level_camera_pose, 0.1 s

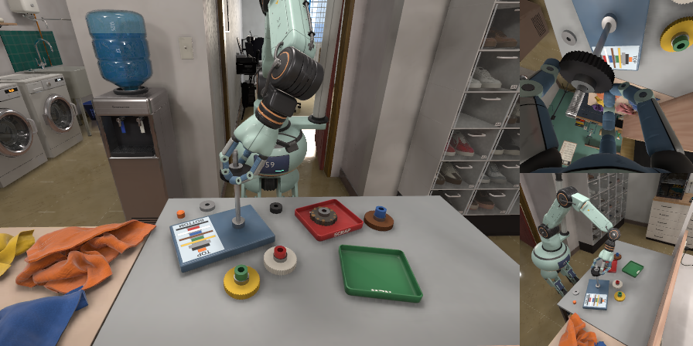R -61 282 532, -50 86 9, -21 -2 -98, 49, tips 0 -77 146, 7 10 146, -5 8 145. Base. Camera 480, 0 46 89, 100 0 0
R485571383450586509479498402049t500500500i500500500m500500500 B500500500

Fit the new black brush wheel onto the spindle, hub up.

R485583383450586509479498402034t500522504i493486493m505490495
